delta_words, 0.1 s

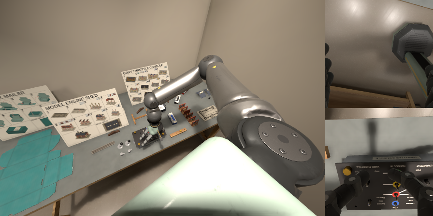R -40 659 333, 1 100 1, -88 1 -47, 24, tips 0 -22 145, 23 102 129, 0 20 147, -23 100 131. L -547 358 -134, 0 100 0, 82 0 57, 126, tips 0 76 145, 23 -74 147, 0 -74 147, -23 -74 147. Base. Head -34 49. Camera 741, 0 75 66, 100 0 0

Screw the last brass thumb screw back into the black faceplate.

R right 45 away 18 ccw 22 tipright 1 close 1t500500500i500500500m500500500r500503497 L right 0 B500500500
